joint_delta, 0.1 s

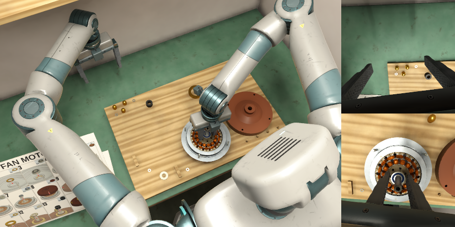R joints 98 21 -116 134 -101 68 -62, 385 -66 83, 0 0 -100, -7 -100 0, 41. L joints 94 26 -96 67 95 -87 47, 747 201 178, 0 0 -100, 11 -99 0, 128. Torso joints 764. Base. Camera 21 214 1128, 42 -16 -89, -41 -91 -3

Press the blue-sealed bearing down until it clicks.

R513503510503520503494500 L500500500501500500500500 B500500500
